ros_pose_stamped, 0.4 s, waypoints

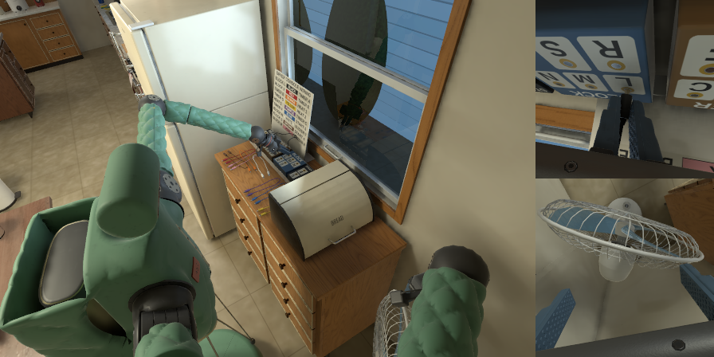R 621 -394 429, 0 0 -100, 0 100 0, 110. L 676 696 76, 72 -11 -68, 15 99 0, 10. Base. Camera 280 -584 1142, 15 72 -68, 95 -29 -9
right_pose: {position: {x: 0.6210, y: -0.3944, z: 0.4287}, orientation: {x: 0.000, y: -1.000, z: 0.000, w: 0.001}}
right_gripper: {position: 0.1100}
left_pose: {position: {x: 0.6764, y: 0.6959, z: 0.0765}, orientation: {x: 0.069, y: 0.914, z: -0.030, w: 0.398}}
left_gripper: {position: 0.0105}
base: {forward: 0.0000, left: 0.0000, turn_left: 0.000}

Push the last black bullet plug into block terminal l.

right_pose: {position: {x: 0.6210, y: -0.3945, z: 0.4287}, orientation: {x: 0.000, y: -1.000, z: 0.000, w: 0.001}}
left_pose: {position: {x: 0.6761, y: 0.6957, z: 0.0629}, orientation: {x: 0.069, y: 0.915, z: -0.029, w: 0.395}}
left_gripper: {position: 0.0000}
